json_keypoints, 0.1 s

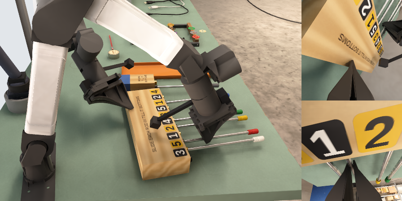R 469 -314 824, 47 -3 -88, 5 100 0, 7. L 302 -171 859, 38 -65 -66, 33 -57 75, 0. Camera 194 -795 1310, 21 80 -57, 97 -26 0
{"right": {"points": [411.9, -311.1, 930.1, 468.1, -327.9, 824.5, 469.5, -300.7, 824.4]}, "left": {"points": [256.4, -93.0, 938.6, 305.0, -176.5, 866.7, 298.5, -165.0, 851.7]}}

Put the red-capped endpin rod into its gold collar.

{"right": {"points": [421.7, -311.6, 930.2, 478.5, -324.8, 824.9, 479.5, -304.9, 824.8]}, "left": {"points": [256.3, -93.0, 938.7, 304.8, -176.5, 866.7, 298.2, -165.0, 851.7]}}
